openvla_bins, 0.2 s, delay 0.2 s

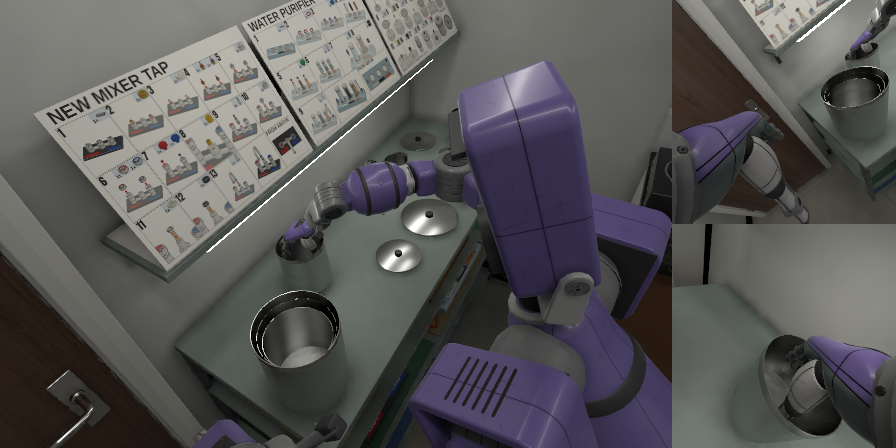R -81 92 1064, 18 75 63, -91 -12 40, 87, tips 12 5 127, 21 109 123, 5 104 126, -11 106 122. L -106 310 498, 12 75 65, 78 34 -53, 96, tips 15 12 123, 21 -106 124, 4 -106 125, -13 -107 122. Base. Camera 847, -11 -75 -65

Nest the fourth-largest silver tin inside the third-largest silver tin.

128 126 126 128 128 128 255 130 128 128 128 128 128 128 129 127 127 129 127 128 128 128 128 128 128 255 128 128 128 128 128 128 128 128 128 128 128 128 128 128 128
